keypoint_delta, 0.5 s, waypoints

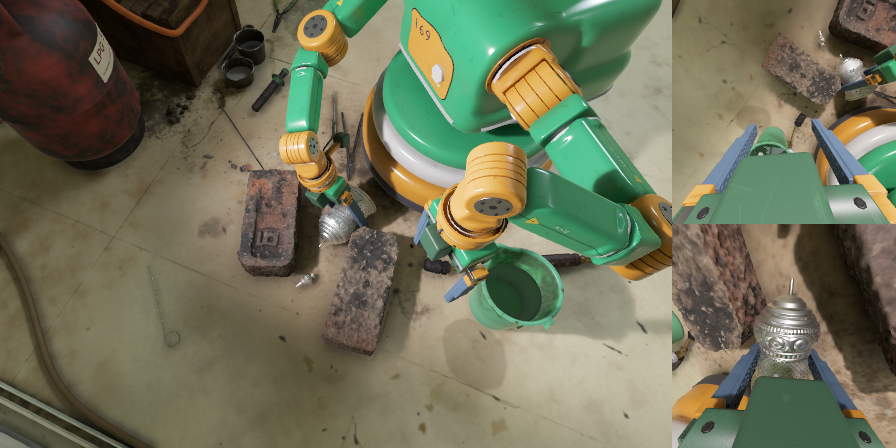R 29 765 379, 38 92 -9, -72 36 60, 66. L 142 537 188, 0 100 0, -38 0 92, 80. Camera 799, 0 91 42, 100 0 0

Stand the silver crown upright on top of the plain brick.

R493432518490501489494501473 L500500500500501501500501501
